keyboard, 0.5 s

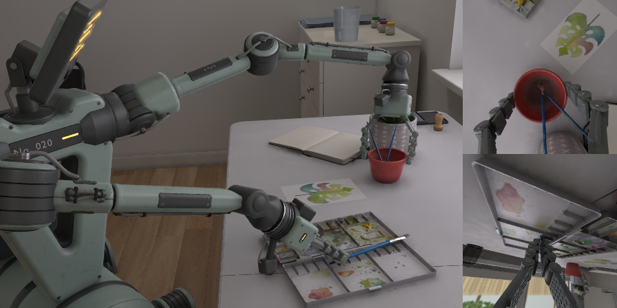R 163 542 789, 67 67 32, -42 -1 91, 4. L 361 514 1156, -14 95 -28, -90 0 44, 96. Camera 573, -3 38 92, 100 7 0

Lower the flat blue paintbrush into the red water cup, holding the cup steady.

R> a5 r51 w8 i7 e3 j4 x4 L> x4
